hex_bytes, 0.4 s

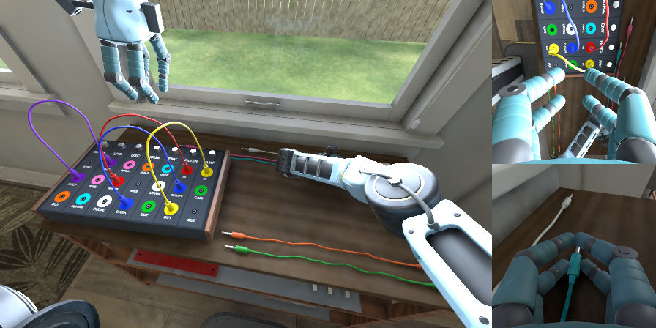R 327 508 427, 93 35 14, 15 0 -99, 0, tips 19 -6 130, 19 7 130, -19 14 131, -19 -13 131. L -173 175 334, -8 100 1, 16 0 99, 20, tips 19 18 131, 19 -18 131, -19 -19 131, -19 19 131. Base. Camera 536, 0 75 67, 100 0 0

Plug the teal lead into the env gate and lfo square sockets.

8477F97E5800800800FFF800800800800800800800800800800800800800800800800800800D17800800800800800800800800800800800800800800800
